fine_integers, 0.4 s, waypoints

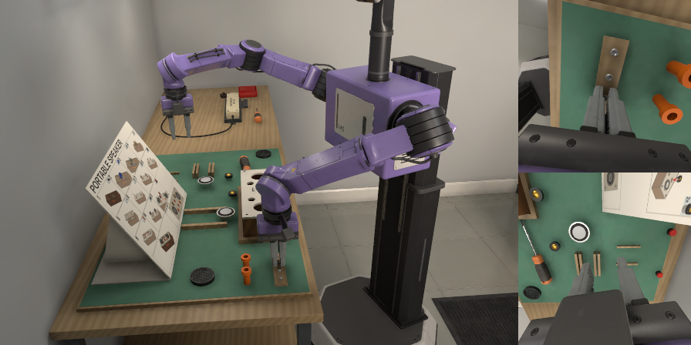R 599 -258 203, 0 0 -100, 99 -17 0, 36. L 502 258 34, 0 0 -100, 94 -34 0, 8. Base. Camera 871 1084 732, -33 -83 -45, -92 39 -4
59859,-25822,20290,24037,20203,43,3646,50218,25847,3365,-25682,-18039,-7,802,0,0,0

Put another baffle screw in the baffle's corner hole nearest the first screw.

59850,-25829,20297,24058,20170,51,3646,48725,22159,9893,-25683,-18033,-6,604,3,0,3
